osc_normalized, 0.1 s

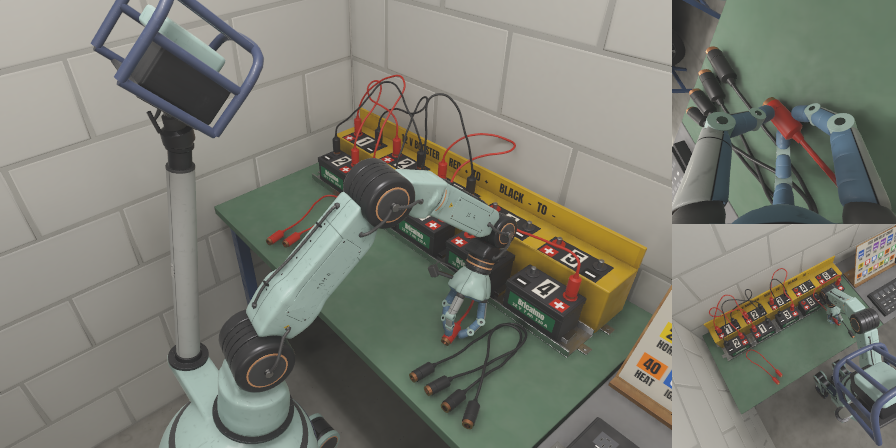R 391 -121 23, -53 -11 -84, 82 18 -54, 24, tips 0 -21 146, 17 9 146, -18 9 146. Base. Camera -265 -626 949, 45 65 -61, 80 -60 -5

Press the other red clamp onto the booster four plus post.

[0.000, 0.000, 0.000, 0.000, 0.000, 0.000, 0.87, 0.000, 0.007, -0.003, -0.007, -0.004, -0.007, 0.006, -0.004, -0.006, 0.000, 0.000, 0.000]
